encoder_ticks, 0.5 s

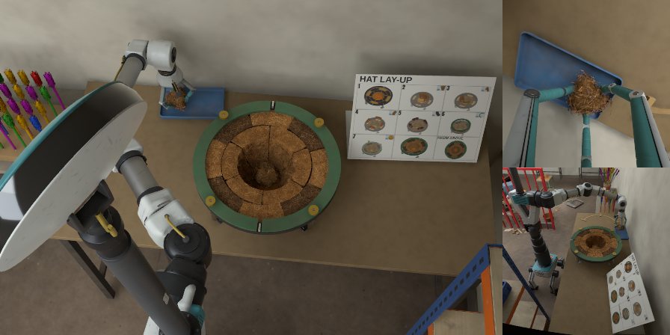R joints 96 39 110 50 -105 -68 -94, 317 -854 38, 1 -12 -99, 99 13 0, 41, tips 0 -27 199, 23 13 199, -24 14 199. Torso joints 311. Base. Camera -245 236 1748, 13 -46 -88, -97 -23 -2
3136,2487,3297,2615,859,1277,982,41,0,-27,199,23,13,199,-24,14,199,311,0,0,2048

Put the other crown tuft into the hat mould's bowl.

3277,2428,3186,2821,837,1224,964,41,0,-26,199,22,13,199,-24,13,199,312,0,0,2048
